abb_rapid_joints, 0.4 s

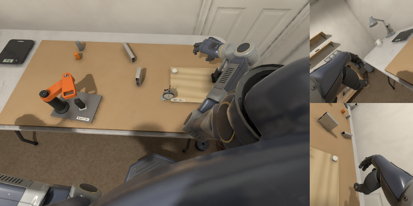R joints 29 21 32 94 39 -84 -90, 459 -481 171, 40 -28 -87, 85 46 25, 48, tips 15 15 124, 24 79 125, 6 78 125, -10 40 66, -21 39 60. L joints -3 11 46 111 5 -53 -13, 471 485 232, 42 29 -86, -71 -50 -51, 40, tips 15 -19 125, 24 -74 125, 6 -74 126, -10 -40 66, -21 -39 59. Torso joints 620. Base. Head -27 63. Camera 89 -29 708, 40 -21 -89, -46 -89 0
T_ROB_R: MoveAbsJ [29.0,20.7,31.7,94.4,39.3,-84.3,-89.8], vmax, fine, tool0;
T_ROB_R: g_MoveTo 48.2;
T_ROB_R: Set_thumb [14.9,15.1,124.1];
T_ROB_R: Set_index [23.6,78.7,125.3];
T_ROB_R: Set_middle [6.2,78.0,125.3];
T_ROB_R: Set_ring [-9.8,40.1,65.7];
T_ROB_R: Set_little [-21.4,39.3,59.8];
T_ROB_L: MoveAbsJ [-2.5,11.3,45.7,111.4,4.8,-52.7,-13.2], vmax, fine, tool0;
T_ROB_L: g_MoveTo 40.1;
T_ROB_L: Set_thumb [15.2,-18.9,124.8];
T_ROB_L: Set_index [23.7,-73.9,125.0];
T_ROB_L: Set_middle [6.3,-74.2,125.8];
T_ROB_L: Set_ring [-9.9,-40.2,66.1];
T_ROB_L: Set_little [-21.1,-39.4,59.5];
Set_torso [619.9];
Set_base [0.0,0.0,0.0];
Set_head [-27.2,63.0];

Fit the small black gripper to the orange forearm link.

T_ROB_R: MoveAbsJ [39.9,33.3,27.0,81.5,31.4,-101.5,-101.3], vmax, fine, tool0;
T_ROB_R: g_MoveTo 47.9;
T_ROB_R: Set_thumb [15.0,15.2,124.2];
T_ROB_R: Set_index [23.6,78.9,125.3];
T_ROB_R: Set_middle [6.3,77.9,125.2];
T_ROB_R: Set_ring [-9.8,40.1,65.5];
T_ROB_R: Set_little [-21.0,39.6,59.5];
T_ROB_L: g_MoveTo 40.6;
T_ROB_L: Set_thumb [15.3,-19.6,124.8];
T_ROB_L: Set_middle [6.3,-74.3,125.8];
T_ROB_L: Set_ring [-10.0,-40.4,65.7];
T_ROB_L: Set_little [-21.6,-39.3,58.9];
Set_base [0.0,0.1,0.0];
